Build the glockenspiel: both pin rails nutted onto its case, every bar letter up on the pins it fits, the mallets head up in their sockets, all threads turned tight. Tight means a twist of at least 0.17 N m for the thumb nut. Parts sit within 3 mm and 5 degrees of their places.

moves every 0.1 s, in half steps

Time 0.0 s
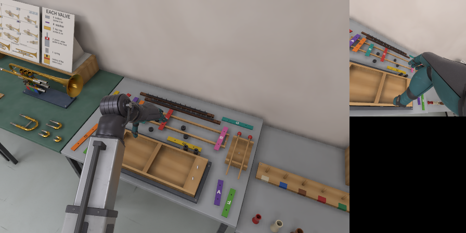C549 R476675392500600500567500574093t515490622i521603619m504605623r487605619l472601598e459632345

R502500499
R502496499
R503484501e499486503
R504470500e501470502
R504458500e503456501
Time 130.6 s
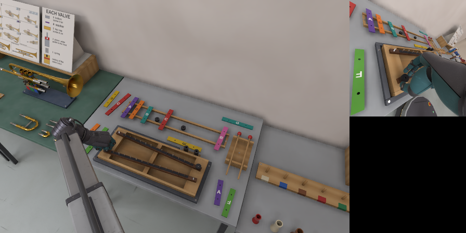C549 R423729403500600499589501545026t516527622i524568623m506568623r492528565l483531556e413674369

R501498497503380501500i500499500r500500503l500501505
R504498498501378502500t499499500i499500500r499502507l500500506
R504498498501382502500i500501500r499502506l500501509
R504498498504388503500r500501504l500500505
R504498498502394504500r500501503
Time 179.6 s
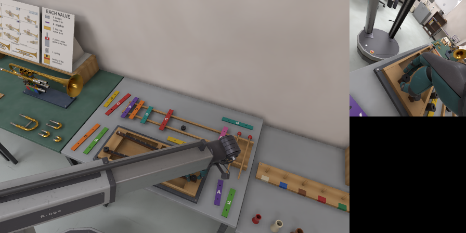C549 R522731369500600501400500497027t515526622i524569623m506569623r492531578l482532570e527676362

R500500500
hold
Rt500504500i500495500m500497500
Rt500506500i500494500m500495500
Rm500495500
Rt500503499m500500499
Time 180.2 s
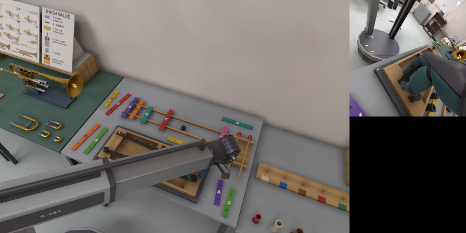C549 R522731369500600500400500497020t515529623i524563623m506565623r492531578l482532570e527676363

Rt501510496i499496499m500497498r500499497l501499498
Rt502516494i498493498m499494497r500499496l501499496
R500500500500524500500t502517494i498492498m499493498r500499496l502499496
R498500501499570498500t502517494i499492498m500493498r500499496l502499496
R498500501501602497500t502514495i499493498m500495498r500499496l501499496
R498500501502614499500t502516494i499492498m500494498r500499496l501499496
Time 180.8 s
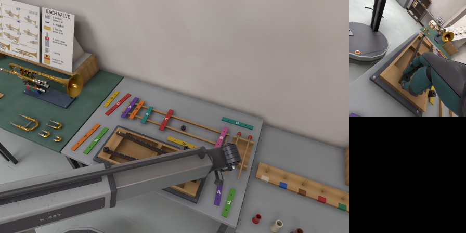C549 R522731369501600499404501529017t515531622i524562623m506564622r492530574l483531565e526676353

R498500501502616499500t502517493m500493497r500499496l501499496
R498498501502618499500r500499496l501500497
R498498501502616499500i498492498r500499496l500500498
R498500501501616497500t503517494r500499496l500500498
R498500501501616497500
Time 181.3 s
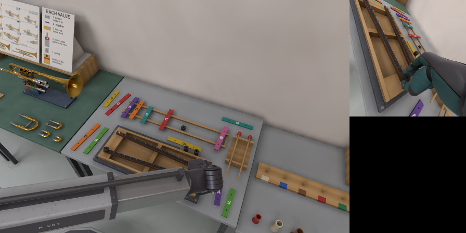C549 R521731369500600499486501599017t514532621i524562623m506564622r492528568l483530559e506675335

R499498503501616497500r500500497l500501499
R499498503501612497500
R499498503500606496500
R499498503498602496500i499491498r500500497l500501499
R499498503498596496500
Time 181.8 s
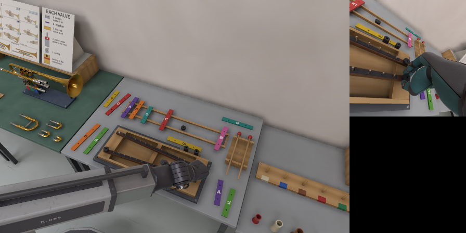C549 R521731369499600499569501572017t515532621i524563623m506565622r492528566l483531558e481674339

R501498502498590496500
R502498504499590498500t502515495m499491497r499501498
R502498504499596498500
R502498504498602496500
R503498501498608496500
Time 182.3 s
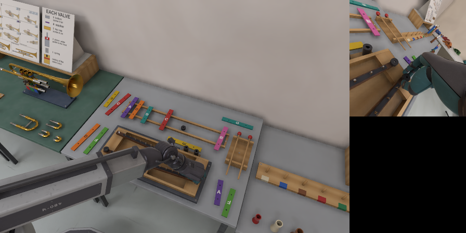C549 R521731370499600501599501486016t515533621i524563623m506565622r492529563l483531556e474674356

R503498501496612497500t502513495m500492497
R504498500497616499500m500493497
R504498500497616499500t501512496i498491498m500494498
R503498501498618501500t501513495i498492498
R502498499498616501500
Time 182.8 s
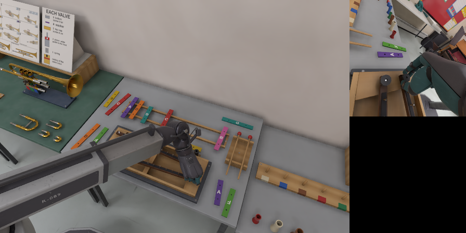C549 R521731370501600501539501408017t515531622i524563623m506564622r492529563l483531556e488675378

R502498499498616501500
R502498499499616503500
R502498499499616503500t501515495
R502498499499598503500
R500498500499556503500t501517494i499490497m500492497
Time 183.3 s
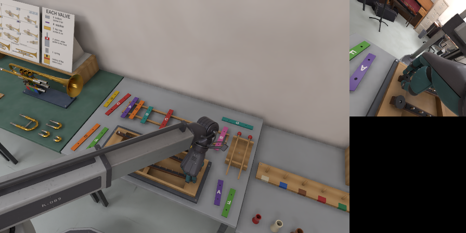C549 R522731369501600500444500417017t514531621i524562623m506564622r492529563l483531556e514676381

hold
Rt502515495i498491498m500493497
Rt502517494m500492497
Rt501510497i499494499m500495498
R500498500t500502500i500499500m500499500r500500499
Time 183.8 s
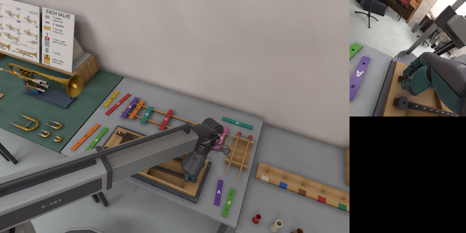C549 R522731369500600500438500422017t514531622i524562623m506564622r492529563l483531556e516676380

R500496500500494500500t500499500i501500500m500501500r500500499
R500494500500480500500i500501500r499500500
R501492502500456500500i500502500m500501500r499500500
R501490502502420499500t500500499i500503500m500501500r500501500
R499490503500392500500t500497500i500503500m500503500r500500501l500500501
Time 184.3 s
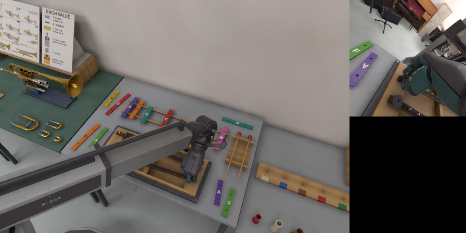C549 R522730369500600501466501406021t515530622i525565623m506566623r492529564l483531556e508675382

R498494501499380498500t500497500
R498498501499376498500r500500504l500500505
R498500501499378498500i500502500r500501507l500500509
R498500501499378498500i499502500r500501505l501499508
R498500501500378500500r500501503l500501507
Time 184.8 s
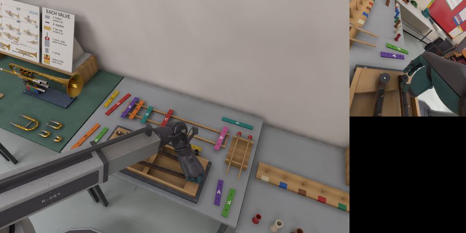C549 R521729370499600500568501426026t514527622i524568623m506568622r492529571l482531564e481673373

R498500501502380499500r500501503
R498500501502382499500r500501503l500502504
R499500498502384499500r499501503
R501500497504396498500r499501503
R501498497504406498500l500500502
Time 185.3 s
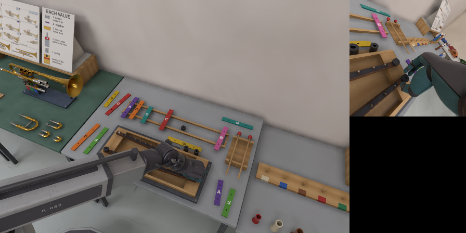C549 R521729370499600499598501520026t514527622i523568623m506568622r491531577l482533569e474672349

R501498497504410498500
R503500496503410501500
R504500498503410501500l501500501
R504500500503400501500
R502500499503386501500
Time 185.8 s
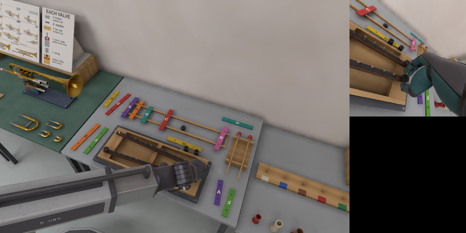C549 R521729369501600498551501586026t514527622i523568623m506568622r491532578l482532570e487673335

R502500499504380503500
R504500500502378504500
R504500500502378504500
R504500500500378504500
R503502501499376503500
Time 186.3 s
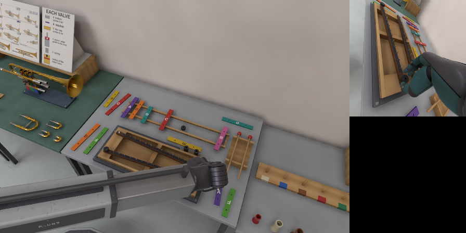C549 R521729369502600500447501585026t514527622i523568623m506568622r491532578l482532570e515674339

R503502501499376503500
R503506501497378504500
R503512501497382504500
R504510503497418504500
R501504502497466504500
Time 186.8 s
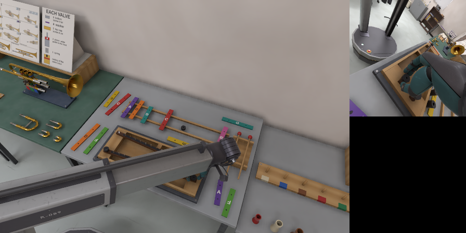C549 R521731369501600501400501501026t514527622i523568623m506568622r491532578l482532570e527676361

R501500502498492501500
hold
Ri500499500
Rt501504500i500495500m500497500
Ri500495500m500496501
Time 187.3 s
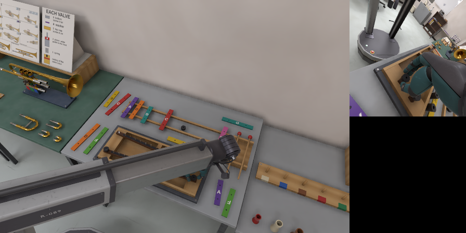C549 R522731369500600500400500498025t515527622i524567623m506568622r491532578l482532570e527676363

Rt500504500m500496500
Rt500501500m501500500
Rt501508498i499495499m500498499r500499497l501500499
R500500500500502500500t501513496i499493499m500495498r501499496l502499496
R500500500500536500500t501513495i499493498
R499500498500582500500t501514496i499492498m500494498r500499496l502499496
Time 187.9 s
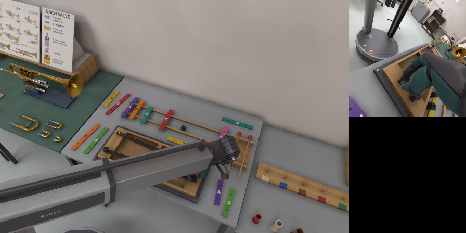C549 R522731369500600500400500501018t515530622i523563623m506564622r492531576l483531567e527676361

R497500499502608499500t502515495i499491498m500493497r500499496l501499496
R498500501502614499500t503516495i499491498m499491497r500499496l501499496
R498500501502616499500t505519493i499490497r500499496l501499496
R498500501502616499500t505518494i498491498r500499496l501500497
R498500501501618497500t504517494i498492498m500493497r500499496l501500498
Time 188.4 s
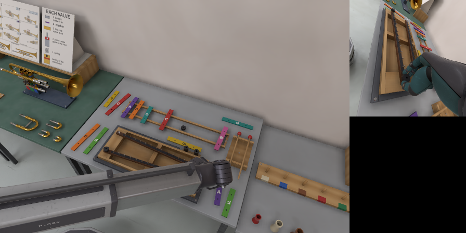C549 R521731369500600499453501588016t514531621i524561623m506564623r492529570l484530561e515676339

R498500501501616497500m500492497r500499496l500501498
R498500501501618497500t504515495i499492498m500493497r500499496
R500500500501618497500t505514495i499493498r500500496l500501499
R500500500501610497500t505513496i499494499m500494498l500501499
R498500501501604497500t505512497r500500497
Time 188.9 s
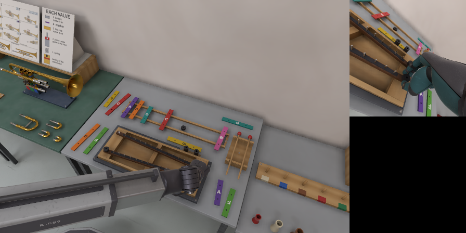C549 R521731369499600499551501586017t514532621i524562623m506565623r492528565l483531557e488674335

R498500501498600496500t504511497r500500497
R499498503498594496500
R499500503499588498500t503508497
R499500503499592498500m500494498
R501498502498598496500i498494499
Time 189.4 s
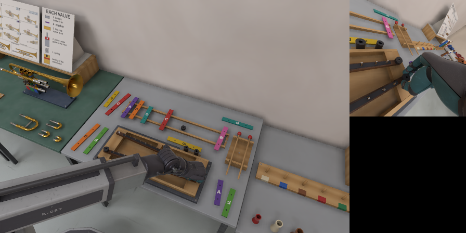C549 R521731369499600500598501517017t515532621i524563623m506565623r492528564l483531557e474674349

R501498502498604496500i498493499
R501498502496610497500t503510497i498492498m499493497
R503498501497616499500t503511496
R503498501497616499500t503512496i499491498
R503498501497616499500t502515495i498490498m500492498
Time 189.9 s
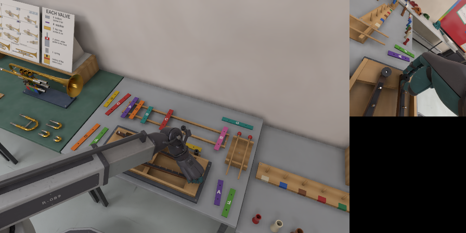C549 R521731369500600501569501427017t516531622i524563623m506564622r492528564l483531557e481675372

R503498501498616501500t502518493i498489497m500492497
R503498501498618501500
R502498499498616501500t503516494m500493497
R502498499499614503500i498491498
R502498499499616503500
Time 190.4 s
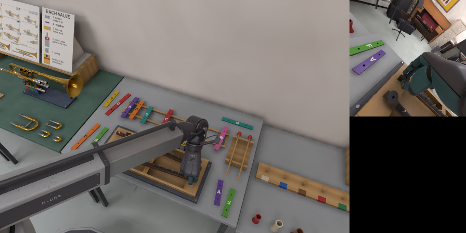C549 R522731369501600500482501402017t515531621i524562623m506564622r492528564l483531557e506676383

R502498499499586503500t502518493i498489497m500492497
R502498499499544503500t502517494i499490497m500493497
Rt503516495i499491498
hold
R500498500
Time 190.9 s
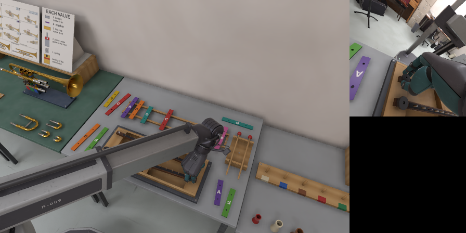C549 R522731369500600500437500422017t515531622i524562623m506564622r492528564l483531557e516677380

hold
Rt503514495i498493498m500494498
R500496500t503512496m500495499
Ri499494498
Rt503511497i499494499
R500498500t502510497i499494499m500496498
Rt502512496i499493498
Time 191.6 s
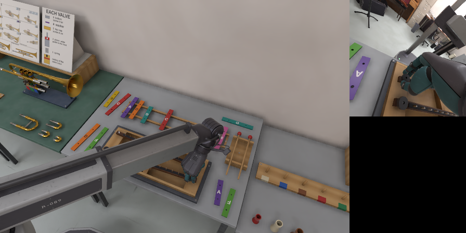C549 R522731369499600500437499422017t515531622i524562623m506564623r492528564l483531557e516676380

Rt502508497i499495499
Rt501502500i500499500m500499500r500500499
R500496500502496499500t500499500i500501500m500500501r500500499
R500494500502482499500m500501500r499500500
R500492500499462498500t500499500i500501500m500501500r499500500
R501490502499428498500i500501500m500501500r500500499
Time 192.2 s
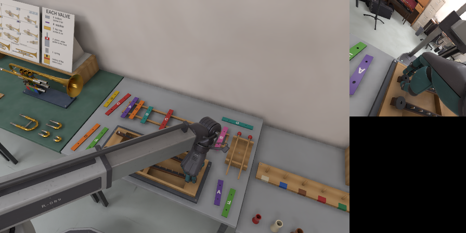C549 R522730369500600500448500414021t515528622i524564623m506566623r492528564l483531557e512675381

R499492503500398500500t500497500i500504500m500503500r500500499
R498494501500380500500m500503500
R498498501499376498500t500498500i500504500r500500503l500499504
R499498503499376498500r499502509l500500504
R499500503499376498500l500501507
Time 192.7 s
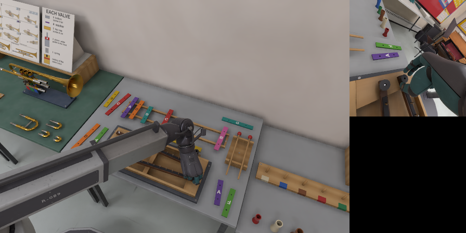C549 R522729369500600501536501407027t515526622i524568623m506569623r492528566l483531559e487673377

R498500501499378498500r500501504l500500505
R497500499500380500500r500501506l500501509
R497500499502380499500r500501503l500500505
R497500499504382498500r500501503l500500504
R499500498504392498500r500501501l500501502
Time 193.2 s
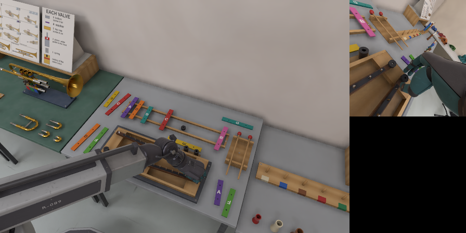C549 R521729370499600499600501498028t515526622i524569623m506569623r492531577l482531568e474672354

R501500497502404499500l500501502
R502500499502410499500
R502500499502410499500
R504498498503410501500
R504500498504402503500
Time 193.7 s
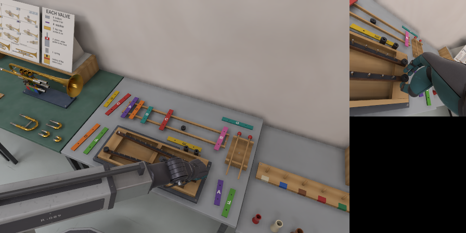C549 R521729369500600498568501573028t515526622i524569623m506569623r492532578l482532570e482672338

R503500501504388503500
R503500501504380503500
R503500501504380503500
R504500500502378504500
R504500500501376502500
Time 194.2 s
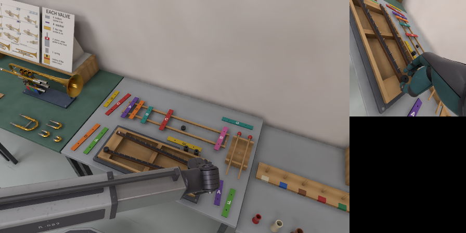C549 R521729369501600500482501598028t515526622i524569623m506569623r492532578l482532570e509673336

R503502501499378503500
R503502501499378503500
R503506501497378504500
R503510501497380504500
R503510501497410504500
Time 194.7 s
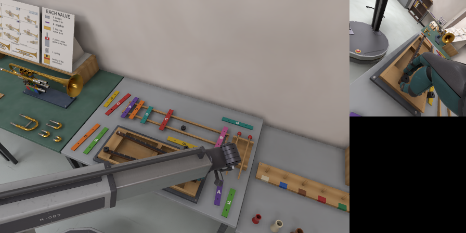C549 R521730369502600501401501517028t515526622i524569623m506569623r492532578l482532570e526675357

R502504504497456504500
hold
R500500500
hold
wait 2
R500502500
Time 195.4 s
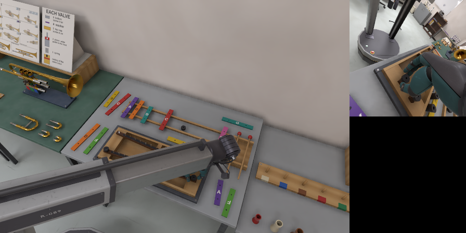C549 R521731369500600500400500497028t515526622i524569623m506569623r492532578l482532570e527676363

hold
hold
Rt500501500i500498500m500499500
Rt500505500i500495500m500495500
Rt500506500i500494500m500494500
Rt500505500
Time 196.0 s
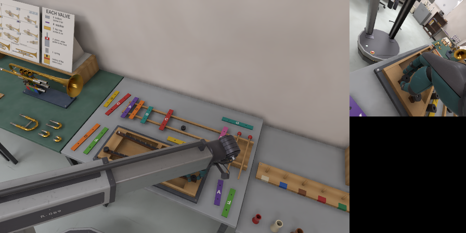C549 R521731369500600500400500498020t515529623i524564623m507564624r492532578l482532570e527676363

Rt500505498i499497499m500498498r500499499
Rt501510496i499496499m500496497r500499496l501500497
Rt501513495i499495499m499495497l501499496
R500500500500530500500t501512496r500499496l502499496
R500500500500574500500t501513496i499495499m500494498r500499496l501499496
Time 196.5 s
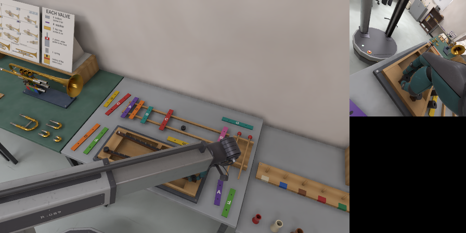C549 R521731369500600500400500505017t515530621i524562623m506564622r492531574l483531566e527676361

R498500501501604497500t502515495i499493498m500493498r500499496l501500496
R498500501501614497500t502516494i499492498m500492497r500499496l501500496
R498500501502616499500t503518494i499492498m499491497r500499496l501500496
R498500501502618499500r500499496l501500496
R498500501502616499500m500491497r500499496l500500497
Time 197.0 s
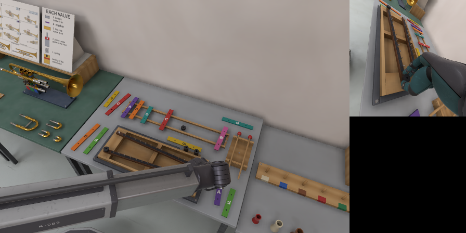C549 R521731369500600499459501591016t515531622i524561623m505564622r492529568l484531559e515676339

R498500501501614497500i498492498r500499496l500500498
R498500501501616497500
R498500501501616497500t502515495m500492497r500500497
R498500501501614497500t502514495i499492498
R500500500500606496500t502513496i499493498m500492497
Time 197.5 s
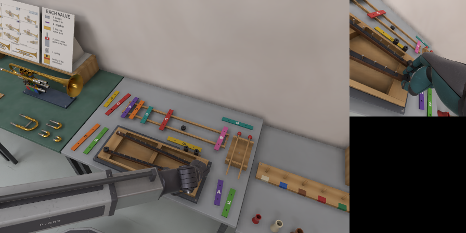C549 R521731369499600500556501583017t514532621i524562623m507565623r492528565l483531557e489675335

R500500500498600496500t503511496r500501498
R498498501498596496500
R499498503499590498500t502511496i498491498
R499500503499592498500t501512496i498490498m499490496
R501498502498596496500
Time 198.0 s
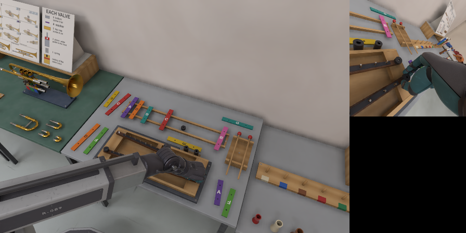C549 R521731369499600500599501513017t515532621i524563623m506565623r493529564l483531557e475674348

R503498501498604496500
R503498501498610496500t501511496i498492498
R502498499497614499500t501510496i499493498m500492497
R502498499497618499500t501509497i499494499m500494498
R502498499497618499500
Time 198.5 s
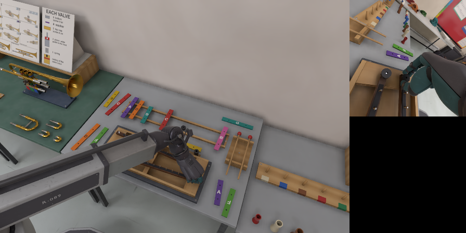C549 R521731369500600501564500423017t516531622i524562623m507564623r493529564l483531557e480675371

R500498500498616501500t500510497
R500498500498616501500
R502498499498616501500
R502498499499614503500
R499498498501614502500t500510497m500495498
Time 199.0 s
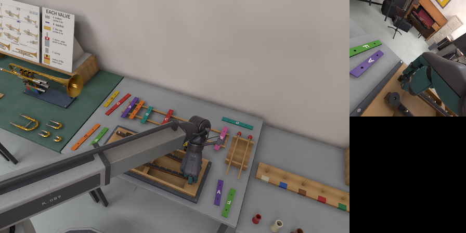C549 R522731369501600500465500406017t515530622i524562623m507564623r493529564l483531557e505676383

R499498498501592502500t500509497
R500498500499550503500i499495499m499496499
Ri499496499
hold
hold
R500498500502498499500t500505498i499498499m500498499
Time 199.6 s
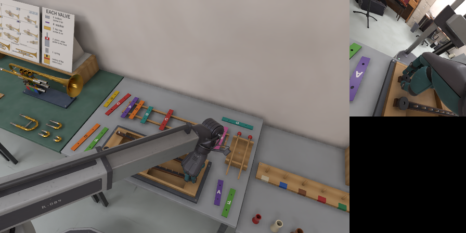C549 R522731369499600499437499423017t515530622i524561623m506563623r493529564l483531557e516677380

R500498500502494499500t500501500i500499500m501500500r500500499
R500496500502482499500t500499500i501500500m500501500r500500501
R500492500500464500500i500501500m500501500r499500500
R501490502499430498500t500499500m500501500r500500499
R499490503499398498500t500499500i499501500m500501500r500500499
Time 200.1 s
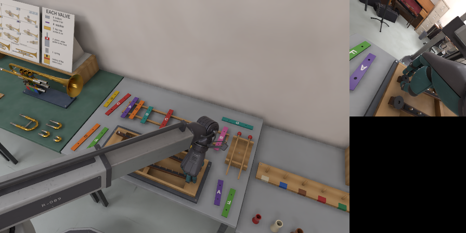C549 R522730369500600500460500409021t515528622i524563623m506565623r492529565l483531557e510675382

R499494503500380500500t500497500i500503500m500504500
R499498503500378500500i500504500m500503500
R500500500499378498500t500499500i500503500r500500501l500500501
R498500501499376498500i500503500r499501507l499500505
R498500501499376498500r499501505l500499507
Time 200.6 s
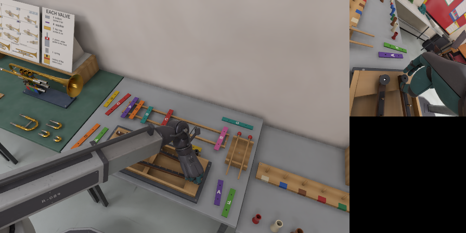C549 R521730370499600500562501422027t515526622i524568623m506569623r492529567l483531558e483674374

R498500501502378499500l500501508
R497498499502380499500r499501507
R497500499504384498500l500501505
R499500498504392498500l500502504
R501498497504402498500r500501502l500501502
